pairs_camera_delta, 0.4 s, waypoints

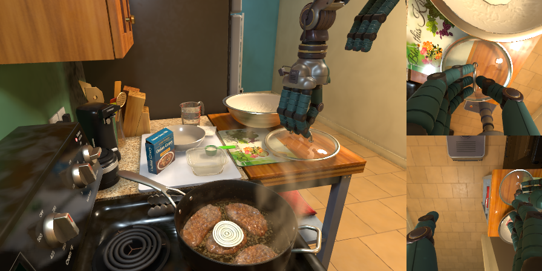R 632 -320 862, 2 92 40, -98 10 -18, 202, tips 0 -119 232, 37 116 235, 0 116 235, -37 116 235. L 344 -32 886, 2 91 41, 85 -23 47, 5, tips 0 18 231, 37 -13 235, 0 -14 235, -37 -14 234. Camera 421, -2 -92 -40

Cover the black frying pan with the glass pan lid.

R: position x=+0 y=+0 z=-1 rotation rx=+0.2 ry=-0.1 rz=+0.1 | L: position x=-7 y=-68 z=-77 rotation rx=+0.0 ry=-0.4 rz=-0.3 grip=-5 thumb thumb_x=+0 thumb_y=-19 thumb_z=-9 index index_x=+0 index_y=+12 index_z=-5 middle middle_x=+0 middle_y=+11 middle_z=-5 ring ring_x=+0 ring_y=+11 ring_z=-4
